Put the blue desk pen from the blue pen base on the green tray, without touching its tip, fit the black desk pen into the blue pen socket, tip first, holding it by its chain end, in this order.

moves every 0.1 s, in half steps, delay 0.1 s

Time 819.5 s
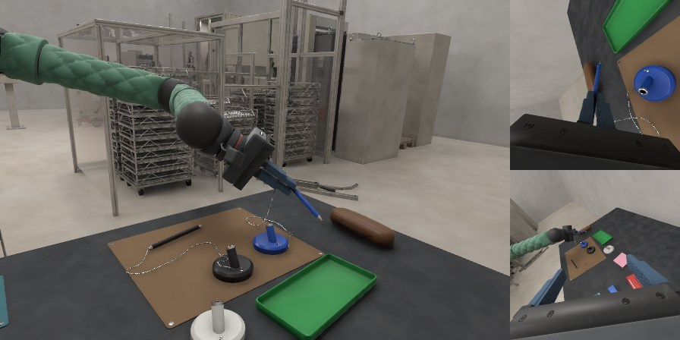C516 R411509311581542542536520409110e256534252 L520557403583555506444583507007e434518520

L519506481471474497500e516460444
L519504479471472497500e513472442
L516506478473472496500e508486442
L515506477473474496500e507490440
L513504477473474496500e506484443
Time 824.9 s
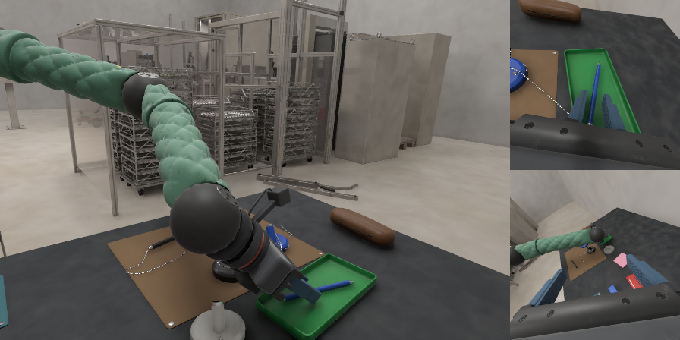C516 R411509311581542542537520409110e256534251 L522583360570566528537500407028e431516458

L467428506500496500500
L450438517502492499506
L427446533501486497500
L407458546501482497500e512472532
L399466552501480497500e512456532
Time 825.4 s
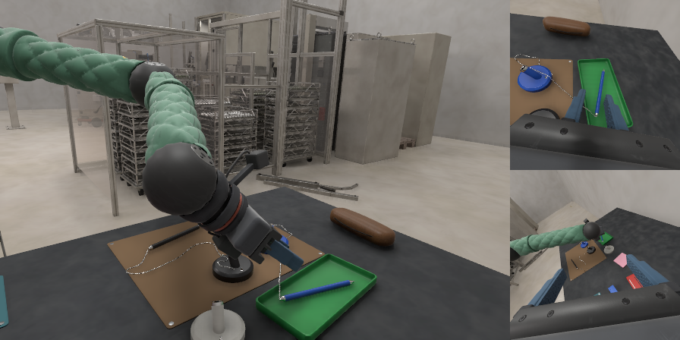C516 R411509311581542542537520409110e256534251 L510568364569565533543500410034e435508468

L397472553504480498500e510438515
L392480556504478498500e507424505
L389486555504478498500e504414498
L392496553502478499500e497414486
R498496501 L390502557502478499500e493412479
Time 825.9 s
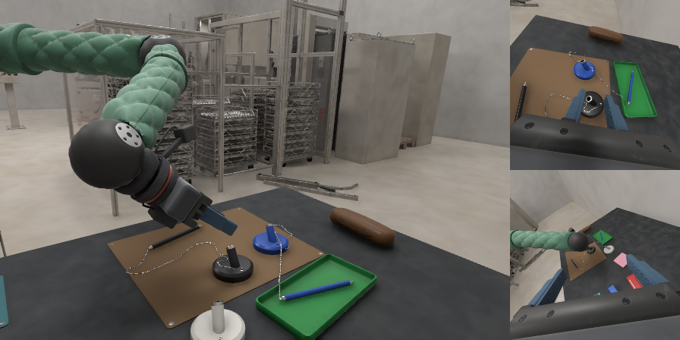C516 R411509311581542542537520409110e256534251 L483563377564562545557500418034e437486473

L392510556502478499500e491430473
L393516555502478499500e490444472
L403528552502478499500e491472469
L417536549504478498500e496504479
L451546541503478501500e502538486
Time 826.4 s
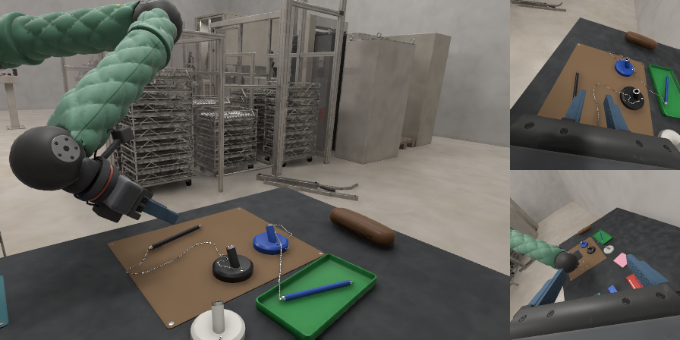C516 R411509311581542542537520409110e256534251 L457567391557560557571499430034e435473470

L482554532503480501500
R500496504 L498538519
L499514507500496500500
hold
R495496503
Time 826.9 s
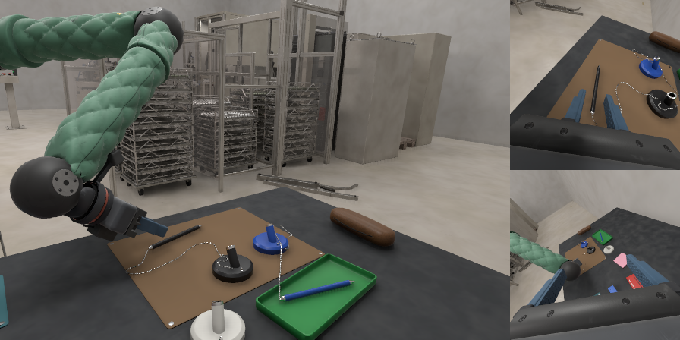C516 R411509311581542542536520409110e256534251 L453577395550559563578500438034e436479470

L499498503500500500492
L505516504499498498500
L508532507
L506534508
L501522506
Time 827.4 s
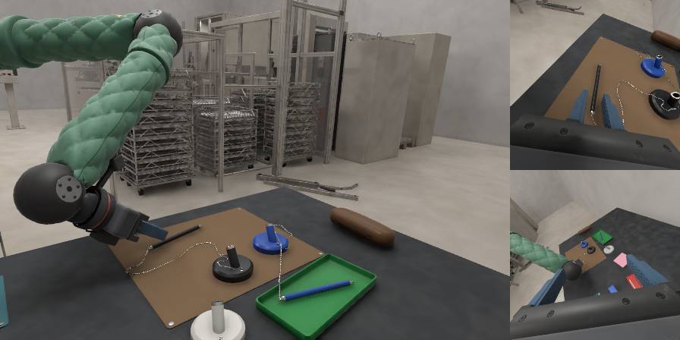C516 R411509311581542542536520409110e256534251 L454581396550559564579500439026e436483469

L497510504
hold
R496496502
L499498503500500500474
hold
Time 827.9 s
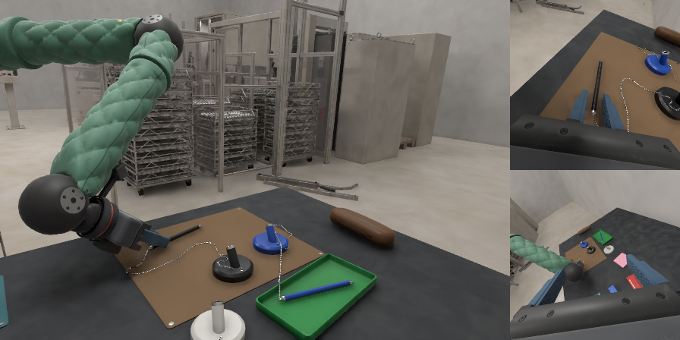C516 R411509311581542542537520409110e256534251 L454583396550559563579500438026e436484469

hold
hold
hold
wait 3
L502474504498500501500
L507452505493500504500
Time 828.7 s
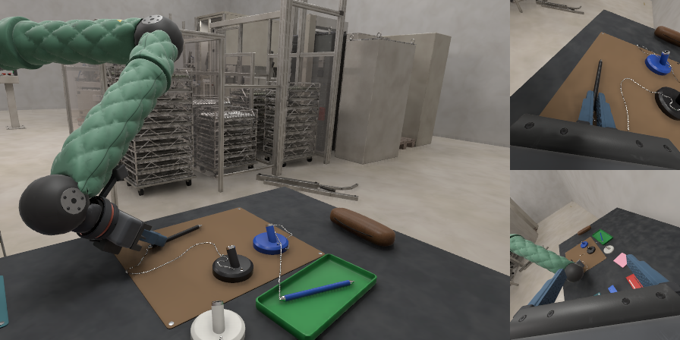C516 R411509311581542542537520409110e256534251 L455582397550559563579500438008e436483470

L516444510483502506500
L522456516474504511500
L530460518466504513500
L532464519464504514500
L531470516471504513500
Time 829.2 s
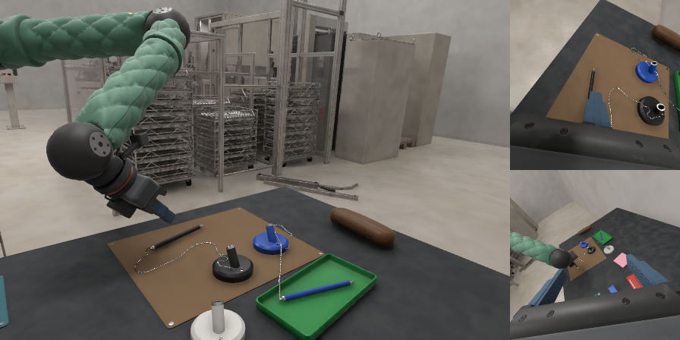C516 R411509311581542542537520409110e256534251 L461571400545577546577492437000e438476490

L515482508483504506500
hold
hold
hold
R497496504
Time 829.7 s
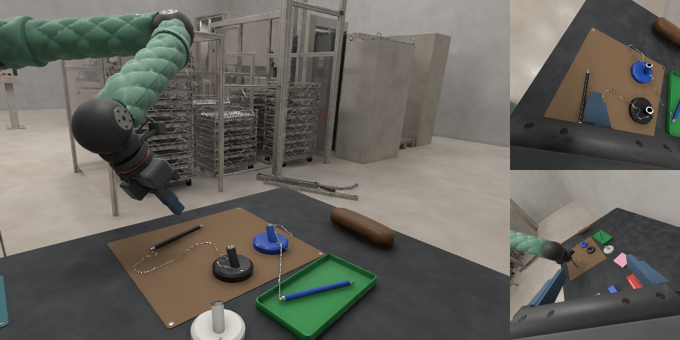C516 R411509311581542542536520409110e256534252 L463569400543581540576490436000e438476496

L499496503500500500534
L492504497507498496500
L479514490519496493500
R498498501 L471522483526494489500
L470522482528494490500
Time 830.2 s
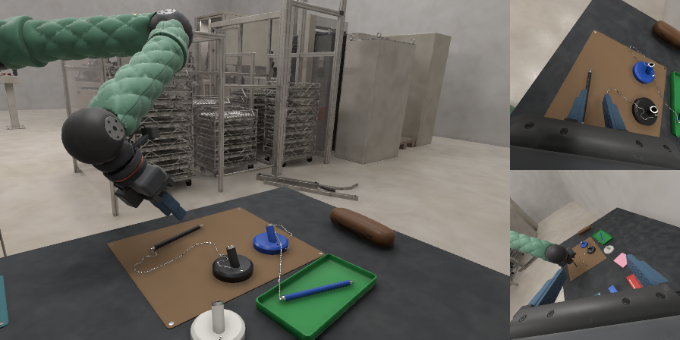C516 R411509311581542542536520409110e256534252 L460572398546574549578494437034e438477486

L471522483529494490500
L472522485528494490500
L477514490522494491500
L487504497
L496498502
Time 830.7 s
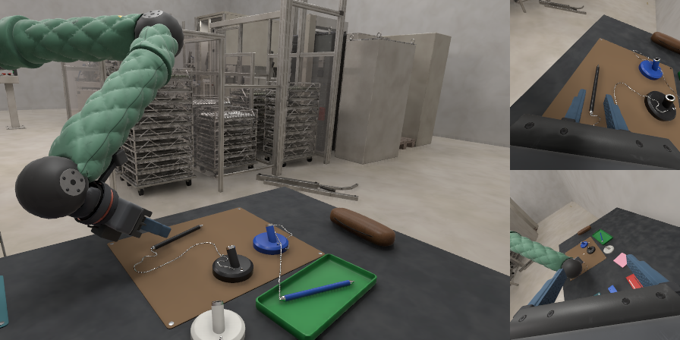C516 R411509311581542542537520409110e256534251 L454576395548559565580500441034e436481470

hold
hold
hold
hold
L501500502
hold
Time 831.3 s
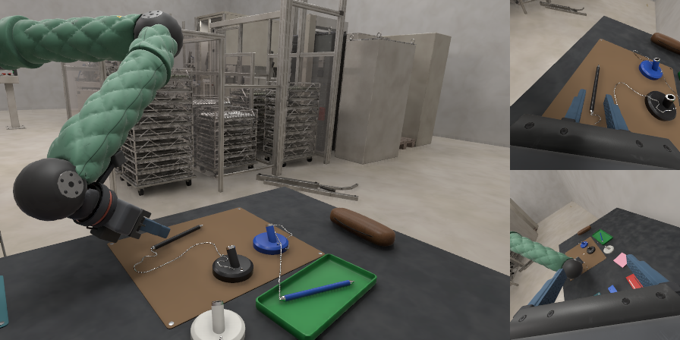C516 R411509311581542542536520409110e256534251 L454577394548559565580500440034e436481469

hold
hold
L501514506500500500492
L504532512
L504534512
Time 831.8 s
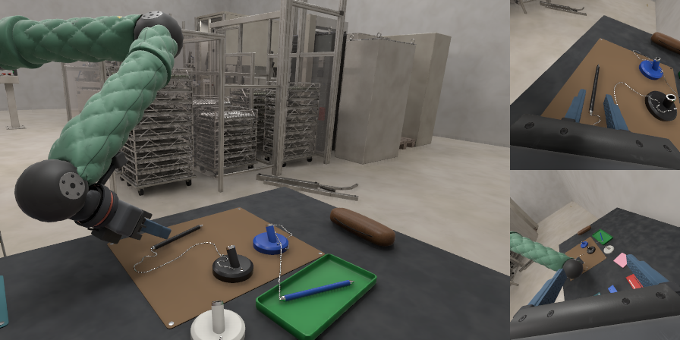C516 R411509311581542542537520409110e256534251 L455579395548559565580500441026e436484469

L504522507
L499508503
hold
hold
L499498503499500498474
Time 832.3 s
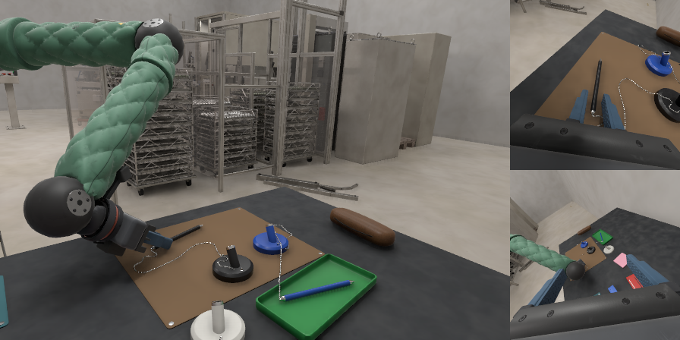C516 R411509311581542542537520409110e256534251 L456584396548559565580500441026e436486469

hold
hold
hold
hold
hold
L502474504496500502500
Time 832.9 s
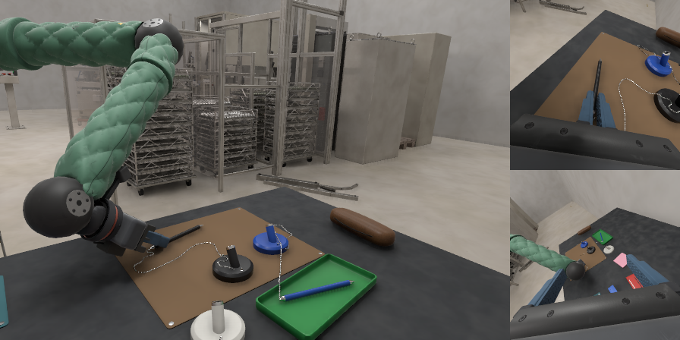C516 R411509311581542542537520409110e256534251 L456584396548559565580500441008e436486469

L505452506493502504500e502474517
L514444511483502506500e505464540
L523456515473502509500
L530462518466504513500
L534462518464506514500
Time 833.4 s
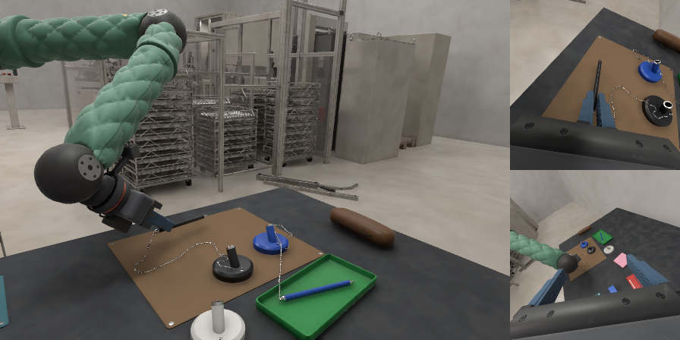C516 R411509311581542542537520409110e256534251 L459574398546570555580495440008e438478484

L532464519463506515500
L532466518464504514500
L533466517463504515500
L531468516464504514500
L532468518462506513500
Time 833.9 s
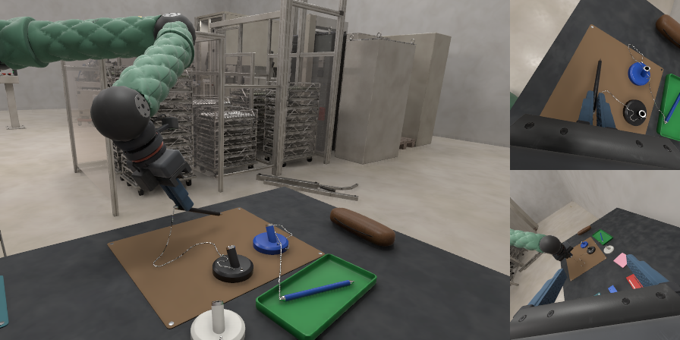C516 R411509311581542542537520409110e256534252 L468565402537589527578486439008e438477510

L532470518462506513500e490520582
L532470519463506515500e488520581
L533468517464504514500
L531470516464504514500
L530472514464506514500
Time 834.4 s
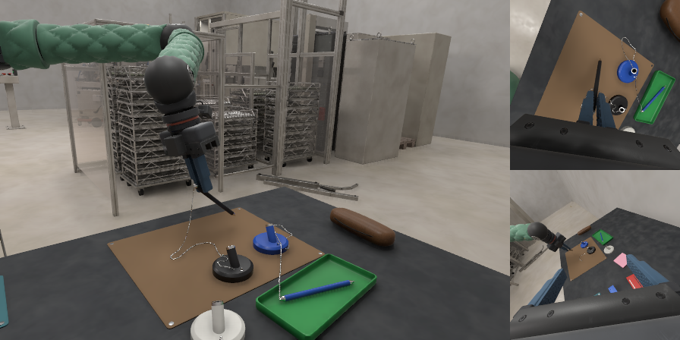C516 R411509311581542542537520409110e255534252 L477558406526596495578476442008e434482532

L532472518462506513500
L532470518462504513500
L532472518463504515500
L532472518463506515500
L532474518462506513500
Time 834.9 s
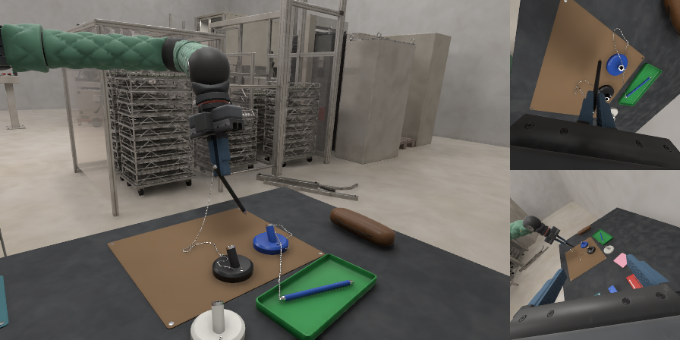C516 R411509311581542542537520409110e255534252 L485551409513592464579468448008e429491548

L532474518462504513500
L532476518463504515500
L532476518463506515500
L530478518463506515500
L529482517463504512500
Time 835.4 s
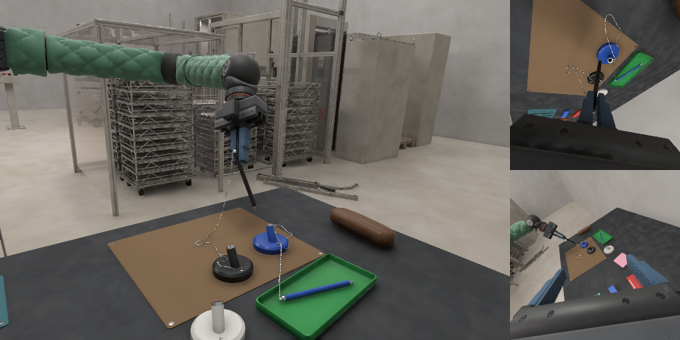C516 R411509311581542542537520409110e255534252 L494545413500576435581462455008e424504556

L527494513468504512500
L525506510470504511500
L522522504473504509500
L519532502477502507500
L509522500487500505500
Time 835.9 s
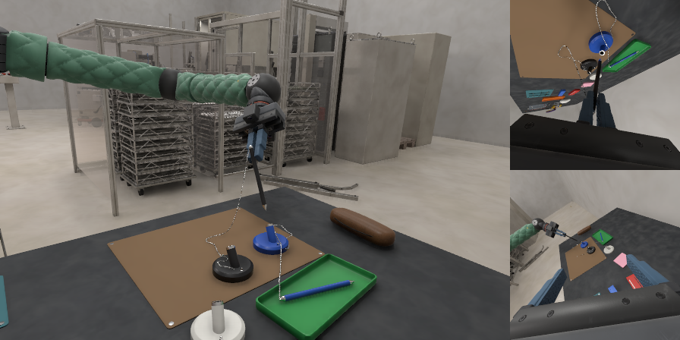C516 R411509311581542542536520409110e255534252 L501547415491556418583459463008e422518556

L501508502
hold
hold
hold
hold
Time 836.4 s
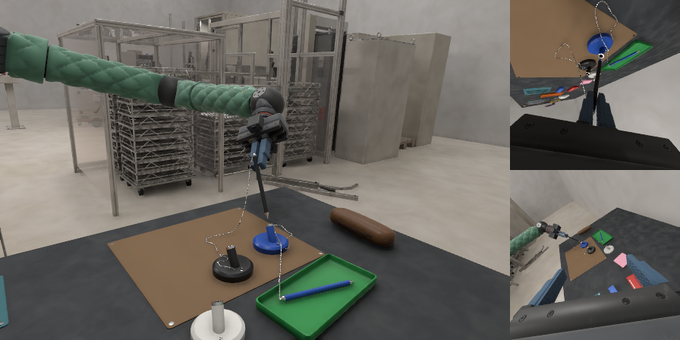C516 R411509311581542542537520409110e255534252 L501550415490553416584459465008e421520556

hold
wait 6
L500500500
L501502497498502501500
L502504495
L502506495
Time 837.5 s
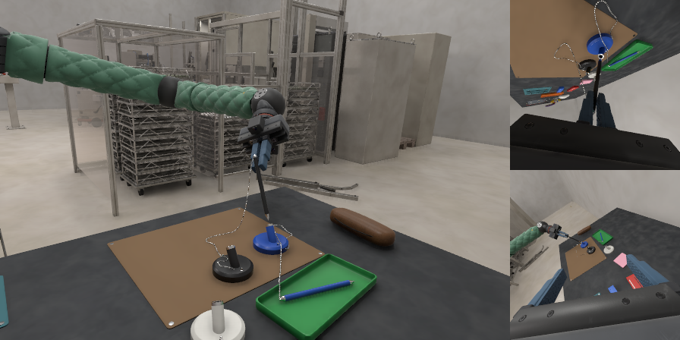C516 R411509311581542542536520409110e255534252 L502551414489552415584459464008e422521555

L501506497
L502506499
L502506499
L501508497
L501508497
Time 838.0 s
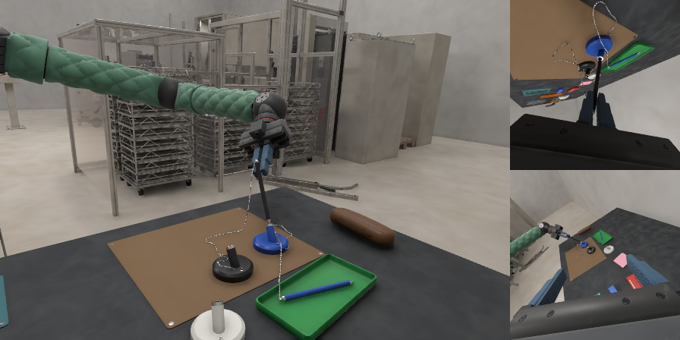C516 R411509311581542542537520409110e255534252 L503553413489552415584459464008e422522553

L500506496
L500506496e507504483
L501506497e507504483
L502506499e505508484
L501506497e506510481
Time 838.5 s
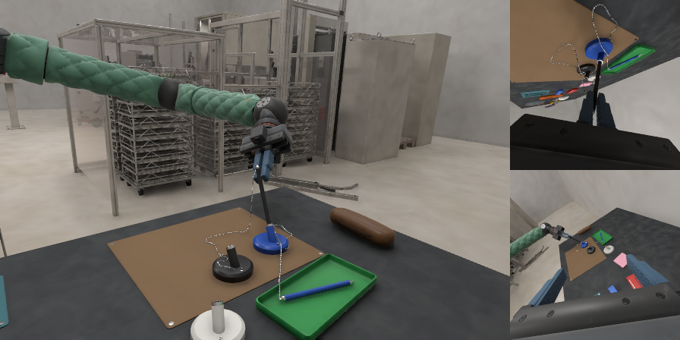C516 R411509311581542542536520409110e255534252 L503555412489552415584459464008e423522552

L501506497
L501506497
L502506499
L502506499
L502504499
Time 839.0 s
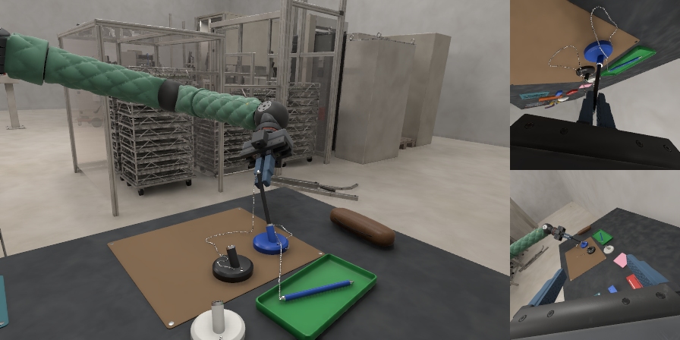C516 R411509311581542542536520409110e255534252 L504558411489552415584459464008e423523550

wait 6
L499498503
hold
hold
hold
hold
L499496503500500500500
hold
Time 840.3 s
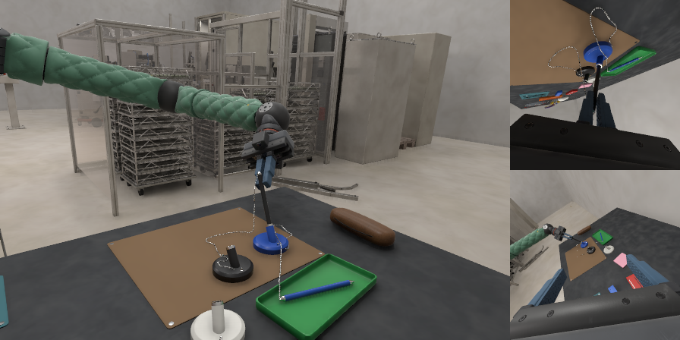C516 R411509311581542542536520409110e256534252 L504558411489552415584460464008e423524550

hold
hold
L496496502499500498526
hold
L499498503
L499498503
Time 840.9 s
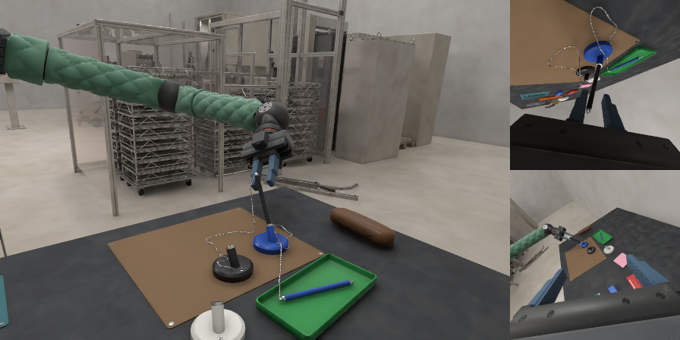C516 R411509311581542542537520409110e255534252 L504558411489552415584459464034e423524550

L500492509
L501480529500498500500
L505464549
L506448560
L505436563
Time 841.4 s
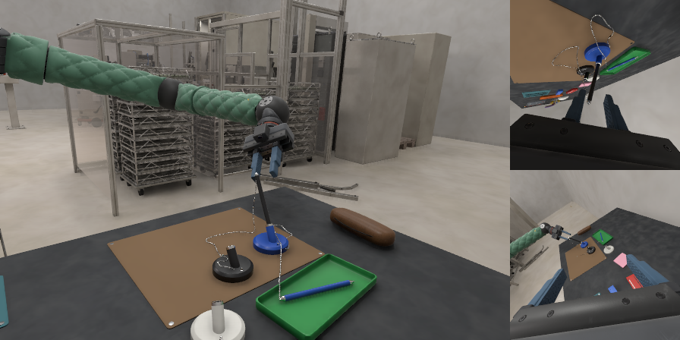C516 R411509311581542542537520409110e255534252 L505552418490552415584459465034e421521556

L507426566
L506426564
L507424566
L507434557
L503462532
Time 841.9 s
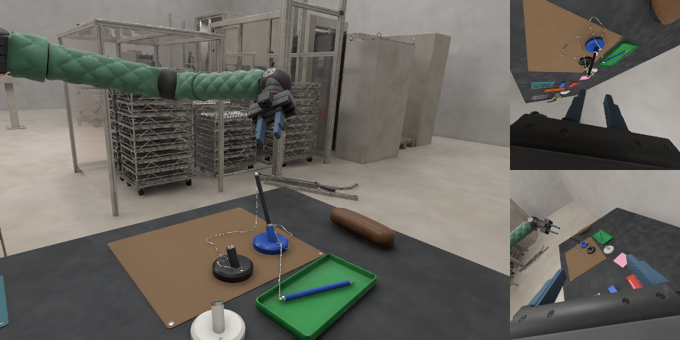C516 R411509311581542542537520409110e255534252 L507534435490552415584459465034e418513565

L499488512
hold
hold
hold
hold
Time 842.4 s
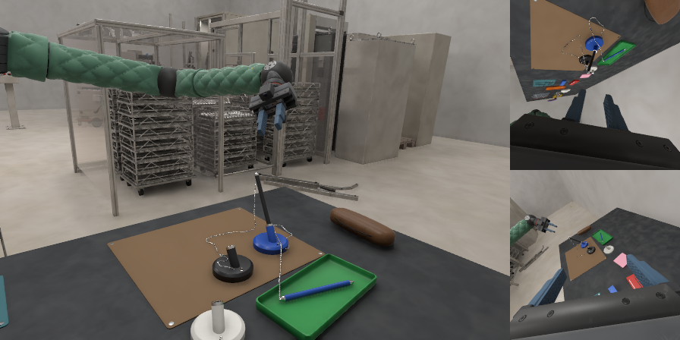C516 R411509311581542542537520409110e256534252 L507533436490552415584459465034e417512566

hold
hold
hold
hold
hold
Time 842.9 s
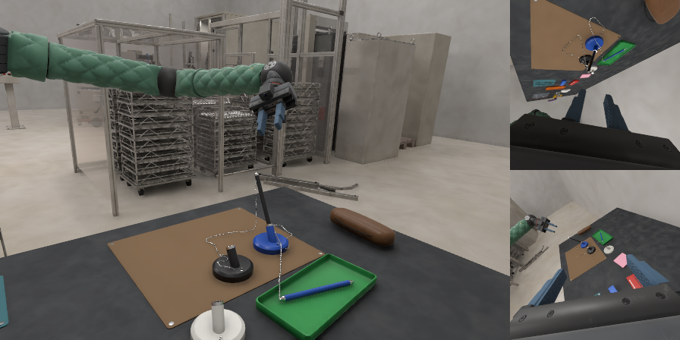C516 R411509311581542542537520409110e256534252 L507533436490552415584459465034e417512566

hold
hold
hold
hold
hold
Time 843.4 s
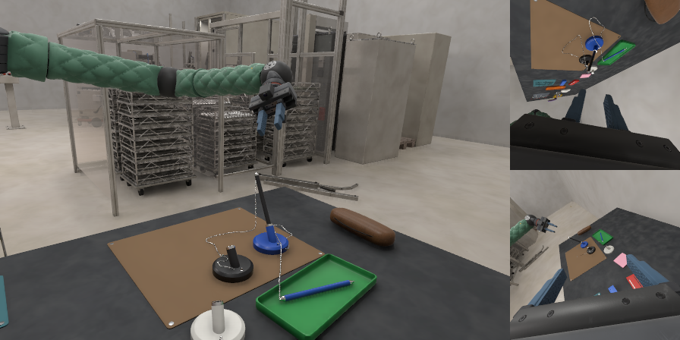C516 R411509311581542542537520409110e255534252 L507533436490552415584459465034e417512566

hold
hold
hold
hold
hold
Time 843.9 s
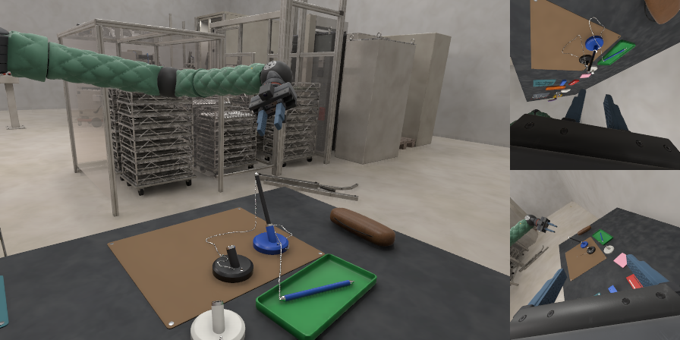C516 R411509311581542542537520409110e255534252 L507533436490552415584459465034e417512566

done
